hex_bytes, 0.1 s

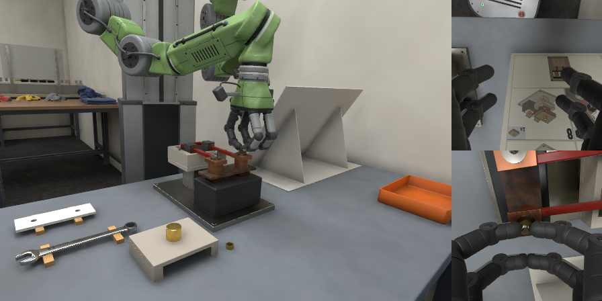R 57 148 584, 0 100 0, -54 0 84, 7, tips 19 -12 130, 18 11 131, -18 6 128, -18 -6 128. L 82 103 829, -1 100 0, 78 1 63, 72, tips 18 44 146, 18 -44 147, -18 -44 147, -18 44 147. Base. Camera 271, 1 25 97, 100 -5 0

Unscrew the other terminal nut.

80582C8008077FE551FFF80080080080080E80D80080F80A8008008008008008008008008006CC800800800800800800800800800800800800800800800
